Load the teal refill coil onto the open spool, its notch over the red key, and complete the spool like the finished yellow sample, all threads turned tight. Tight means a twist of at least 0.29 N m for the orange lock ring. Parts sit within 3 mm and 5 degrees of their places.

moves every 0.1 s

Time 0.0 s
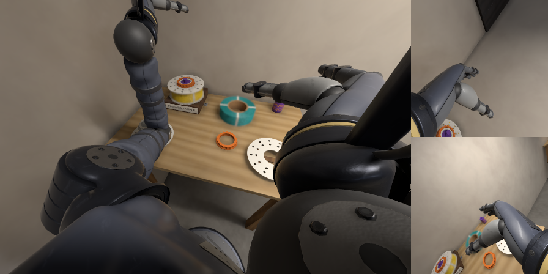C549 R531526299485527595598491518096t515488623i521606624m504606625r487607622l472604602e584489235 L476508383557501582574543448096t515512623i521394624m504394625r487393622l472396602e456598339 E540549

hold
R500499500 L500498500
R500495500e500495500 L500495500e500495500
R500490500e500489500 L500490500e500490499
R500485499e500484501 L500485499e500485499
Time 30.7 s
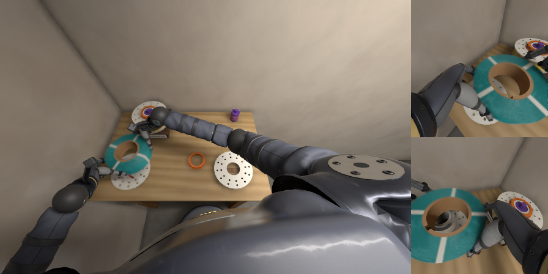C557 R423644334477592467424504565096t511485622i524608624m506606625r490540566l479539560e530607312 L400645302531584545586496448096t514516621i524390623m506394625r490460566l479461559e392605187 E480557

R462505468500493501500t517515505e469486499 L481505483501495500500
R474507475500495501500t517516505e479489500 L491508492502497500500t521469505
R484505482499497502500i505483504e488493500 L499504500502498500500t521468505i504524506
R490500485t518517505e493495501 L504498505t521467505i504525506
R493497487
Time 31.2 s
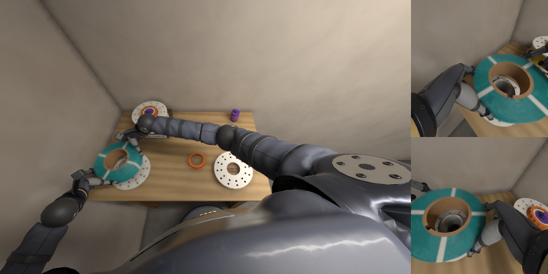C557 R413648328479592466420503560096t511486622i524608623m506606625r490540566l479539560e522601313 L392649295528584547589496454096t515515622i524390622m506394625r490460566l479461559e393601180 E480557

Rt519517505 L506494507t521467504
Rt520517505
Rt521517504 Lt521467504
hold
Rt521517504 Lt522468504
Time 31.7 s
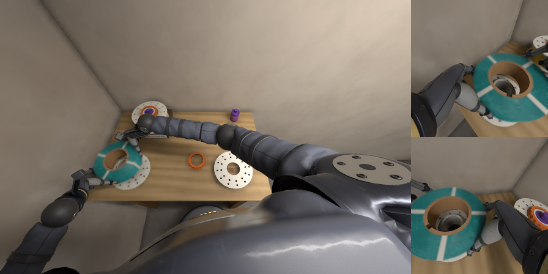C557 R413648328479592466420503560096t512487622i525610622m506606625r490540566l479539560e522601314 L392650295528584546589496454096t514513623i524388622m506394625r490460566l479461559e393601180 E480557

Rt521517504 Lt522469504
Rt520517504 Lt522470504
Lt522471504
R494498486t519517504 L506496506t522472504
R495502485498499502500i504481505e498500499 L507498506501501500500
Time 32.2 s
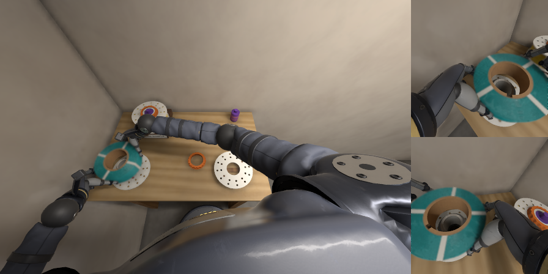C557 R413649328479592466420503560096t512488623i524610622m506606625r490540566l479539560e522601314 L392650295528584546588496454096t514514622i524389622m506394625r490460566l479461559e393601180 E480557

R495506485e498499499 L508502506t523473504
R494508486e496499499 L507505506
R494508486e495499498 L507506506t523474504i504526507
R493506487e495499498 L507505507t523474504
R493505487t519517503e495498499 L507503508502500499500t523475504
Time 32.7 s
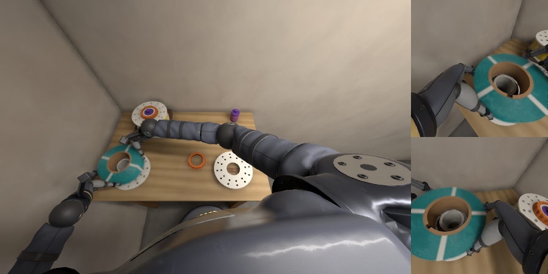C557 R413655327479591465420504560096t512488623i524610623m506606625r490540566l479539560e522600314 L392656294528585546588496453096t515515622i524389622m506394625r490460566l479461559e395603180 E480557

R493504487e495498499 L507503507
R493503487t520517503e495498499 L507502508t523475505
R493504487e494499498 L507503507
R493503487t519518504e494498498 L507501507t522475505i503525506
R492501486e494497499 L507501507t521474505
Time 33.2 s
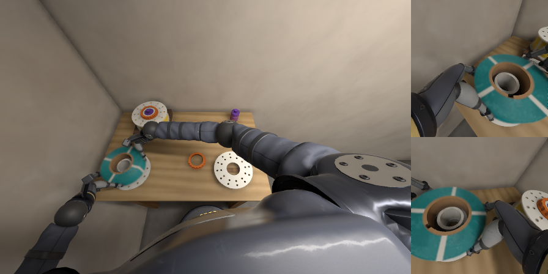C557 R413659327479591465420504560096t513487622i524609623m506606625r490540566l479539560e521599315 L392660294528584546588496453096t516516621i525391623m506394625r490460566l479461559e397605181 E480557

R492499487e495497500 L507499508
R492498487e495497500 L507497508t521473505
Rt519519504 Lt521473505
Lt521472505
hold
Lt520471505i502525506
R493496487t518519504 L507495508
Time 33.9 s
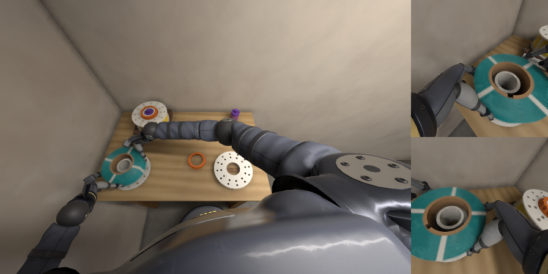C557 R413660327479591465420504560096t513487623i524609623m506606625r490540566l479539560e521597316 L392661294528585545588496453096t516516622i525390623m506394625r490460566l479461559e397606181 E480557

R493503487 L507502508t520470505
R493513487t518520504 L507511507
R492518486 L507516507t521470505
R492517486i504482505 L506516508t520470505
R492512487 L506511508t520469505
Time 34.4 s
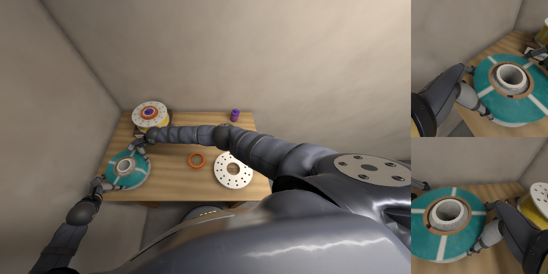C557 R413669327479591465420504559096t513488623i524610622m506606625r490540566l479539560e518600313 L392670294528585545588496453096t515515622i524390623m506394625r490460566l479461559e401609182 E480557

R493508487t518520504 L506506508
R495502492 L504500504
R499501496 L502498498
R501501502t517519504i503481505 L498498495
R504499506t514519504 L495497492
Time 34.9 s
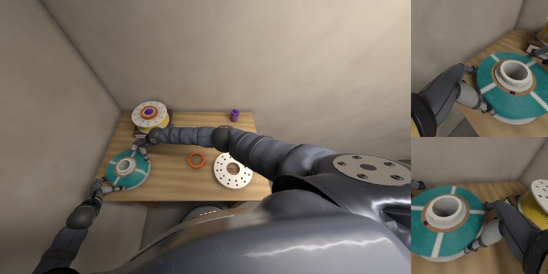C557 R414671329478591465419503559096t522491624i527607624m506606625r490540566l479539560e518601312 L391672292528584546588496453096t523508625i527394624m506394625r490460566l479461559e402609180 E480557

R508494512i500482505 L493490489t512475503
R512488518t505513503e512491514 L492481486t508481501i500517503
R515484516500501500500t502506501i500490502e516489518 L494472488t506492500i500506501e483474487
R517485509500502500500t494494499i498503499e521492517 L498468491t497505500i498490499
R524490501500504499500t489485497i497512497e531499514 L508473497499502501500t486521498i498482497
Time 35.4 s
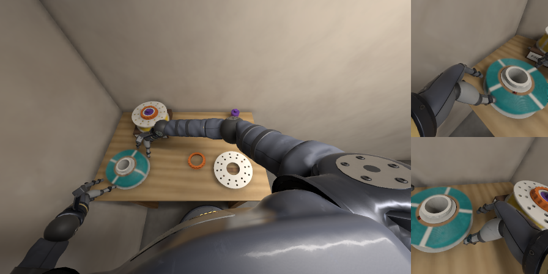C557 R421665335477591465420503561083t525502627i526594627m506606625r490540566l479539560e525597318 L388660286529584547588496453075t531491627i525408628m506394625r490460566l479461559e396599174 E480557

R534495496500506498500t489489497i497509498m500497500 L520481502499505502500t483518498i498488497m500502500
R545497492501508499500t492496499i498503499m500498500 L532488505499507503500t487510498m500501500
R552498490501509499500t496507502i499495501m500495501r500500498l500501498 L542492506498509503500t494494501i499503501m500505501r500500498l500500499
R556499489501510498500t498499500i500501500m500497500r499500500l500501500 L548496507498510503500t498502499i500496499m500501500r500500499l500500501
R556499489500510498500i500502500 L549499507498510503500t499494501i500498499m500505500r500500499l500500499e510517510
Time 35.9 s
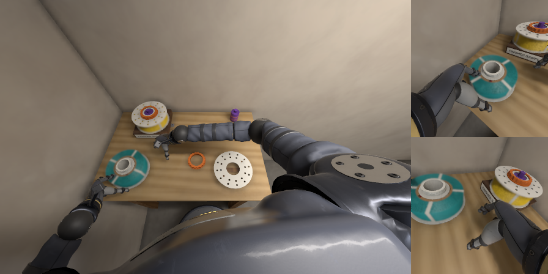C557 R446663331474592471432504573089t515496625i524600626m506601626r490540565l479540559e552602320 L408655288530587540580499441088t515502626i524401627m506397626r490460565l479461559e397601175 E480557

R555500489500510498500t500495499r500500501l500500501 L548502507498510503500t500485502i500504501m500509501r500500497l500500497e511518512
R555501489501510499500 L548503508498511503500t500503499i500497499m501500500r500500501l501500500e513519513
R556501489501510499500 L549503508498511503500t500509498i500497499m500498500l500500501e515521514
R556501489500510499500 L549503508499511503500m500496499e516522515
R556501490500510499500 L549503509499511502500i500496498e517522517
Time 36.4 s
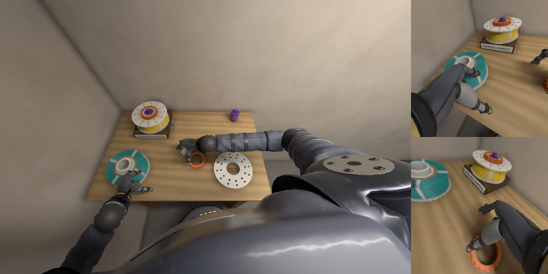C557 R476664325471593478447504585094t515493624i524601626m506601625r490540566l479540560e580604312 L434657292532590531567502426090t515506625i523403627m506399626r490460566l479461559e405612182 E480557

R556501490500510499500 L549503509498511502500e518521519
R555501490500510499500 L548503510498511502500e519520521
R555501490500511499500 L548503510498511502500e520519522
R556501491500511499500 L548503511499511501500e521518523
R556501491500510500500 L548504511499511501500e521517524
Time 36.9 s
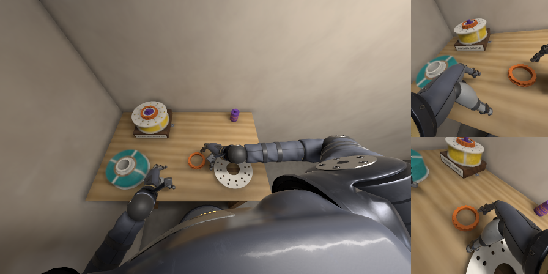C557 R506664321468594484465504593094t515492624i524601626m506601625r490540566l479540560e605597299 L460659297534591522551501414092t515507624i523402627m506399625r490460566l478461559e416623193 E480557

R556501492501510500500 L548504512498511501500
R556501492500511500500 L548503513498511501500
R556501492500511500500 L547503513499512501500
R556501492500511500500 L547503513499512500500
R556501492500510501500 L547504513499511500500e521508530
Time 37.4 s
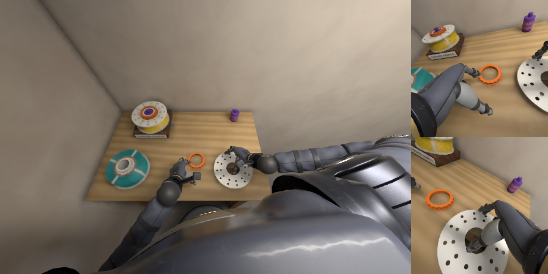C557 R536664316466594492484503599094t515492624i524601626m506601625r490540566l479540560e623579287 L486661303536593512532500405092t515507624i523402627m506399625r490460566l478461559e428630207 E480557

R556502492500510501500 L547505514499511500500
R554502492500511501500 L545506513499511500500
R552502493500511501500 L542506512499510499500
R543502495500509501500 L533508509499508499500
R531503496499506501500 L522509507499505500500
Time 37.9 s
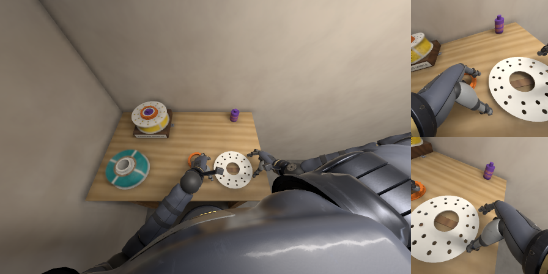C557 R561665313463593498501502600094t515492624i524601626m506601625r490540566l479540560e628559285 L507665309537593503515498401092t515507624i523402627m506399625r490460566l478461559e439633221 E480557

R518502497499504500500 L512506504500503500500
R507501498 L505503501
hold
R500500500
hold
hold
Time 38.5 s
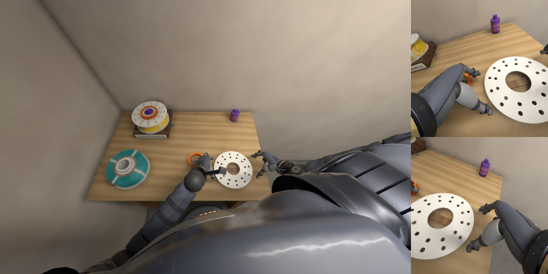C557 R565666312463593498503503600094t515492624i524601626m506601625r490540566l479540560e629557285 L509666310537593503513498401092t515507624i523402627m506399625r490460566l478461559e441633223 E480557

R499511500501500500500 L501510500
R497520500 L502519500
R493519499 L505518500
R490511500 L509510500e504500504
R489505500 L511505501e506500505
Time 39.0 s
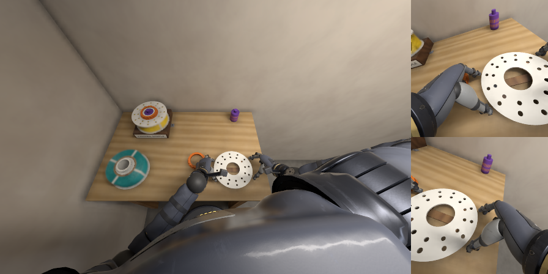C557 R562673312463593499503503600094t515492624i524601626m506601625r490540566l479540560e628565283 L511673310537593503513498401092t515507624i523402627m506399625r490460566l478461559e443633223 E480557

R489501500 L511501501500500499500
R493499499 L507500500i501494498
R495497499500499501500 L504498499t502500500i502494498
R496488499i503499500 L503487499i503494498
R496478499t504500500 L502477500t504500501i503495498
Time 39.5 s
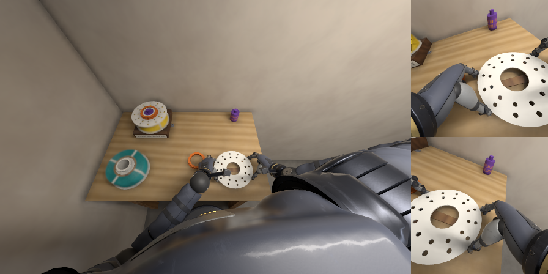C557 R560671312463593499503502600095t512492624i521602625m506601625r490540566l479540560e628565283 L514671310538593503514497401094t512508624i522399626m506399625r490460566l478461559e444633224 E480557

R492478499500499501500t505501500i504498500 L497477499500499500500t505500501i504495498
R484484500500497501500t506501500 L490484496500498500500t506499501i504496497
R471489501500494500500 L477490493500495499500t506498501i503497499m500501500
R459492502500492500500t506500501i503497501 L465492490500493499500t504491502i501504501m500505500r500500498l500500499
R448492503500490501500t506500501e492529504 L456493488500491499500t504484503i500509503m500508500r500500497l501500497e475498477
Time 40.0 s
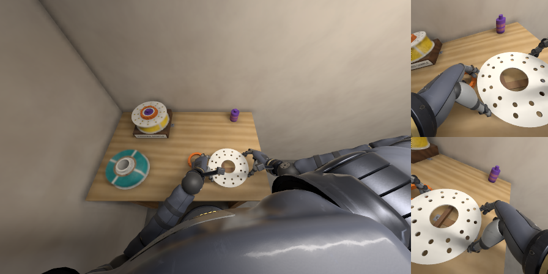C557 R552664313463593497498502600094t513493624i523603625m506601625r490540566l479540560e628565284 L506664308537593505519497402096t511508624i524394624m506399625r490460566l478461559e440633219 E480557

R442492503500489501500t506500501 L451493486500489500500t504487503i499508503m500506501e473496475
R439492503500488501500t506501501i503497501 L449493486500488500500t505490502i500508502m500503500r500500497e473494473
R440493502499488501500i503497501 L450493487500489499500t505495501i501507502m500499500r500500497l501500498
R440493503499488501500i502496501 L451494487500489499500t506497501i501506502l500500498
R439493503500488501500i502496501 L451494488500489500500t506498501i501505502m500497500r500499498
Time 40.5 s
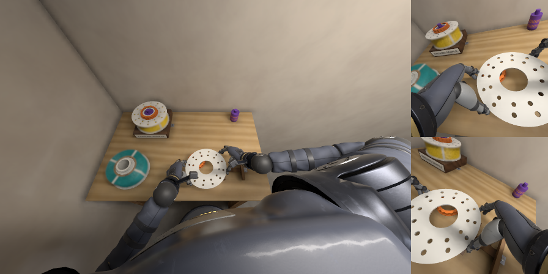C557 R521661316465593489477502597094t515492624i524602625m506601625r490540566l479540560e619585289 L477661301536593512539497408089t509505624i522395624m506405626r491460561l479461555e425629205 E480557

R439493503500488501500t505501500 L452494489500489500500t506498501l500499499
R439494504500488500500e459532526 L452494490500489500500t506498501i502504501m500498500r499499500l500499500e477487479
R440494504500488500500e456527528 L453494491500489500500t506498501i502503501r499500502l500500501e476486481
R440493505500489501500t505502501e453524527 L453494492500489500500m500499500l500500502e478486483
R440493505499489501500t505503501e451520525 L454494494500490499500r500500502e480486484
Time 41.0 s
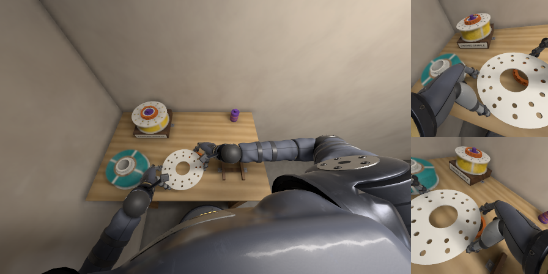C557 R492658319468593483458502591095t515491624i524601625m506601625r490540566l479540560e598601302 L451658296532593519557497418093t509508624i522397625m506403626r490459562l479460556e413622194 E480557

R440493505500489501500e449515525 L455494494501490499500t506497501r500500502l500500502e480485486
R440493506500489501500 L456494495501490500500e481485487
R440494506500489501500t505503501 L456494496500490500500e483485490
R440494506500490501500 L456494498500490500500r500500501e484486492
R441494506500490501500t505504501i501497501 L456494498500490500500e485486493
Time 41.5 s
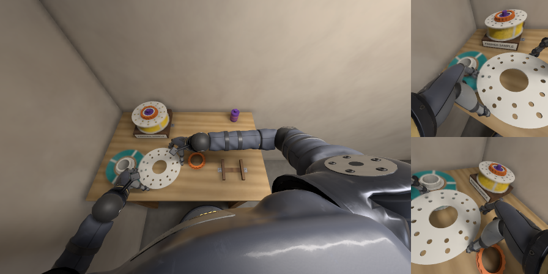C557 R462655324472593477442502581095t515491624i524601625m506601625r490540566l479540560e571605315 L426656293528593524571497429093t509508623i522397625m506402626r490459564l478460558e403614187 E480557

R441494506500489501500 L457494499501490500500l501500501e486487494
R441494507500489501500 L457494499501490500500
R440495506500490501500 L457496500500490499500
R440496506500490501500 L458497501500490500500
R443498505500491501500 L460498501501491500500
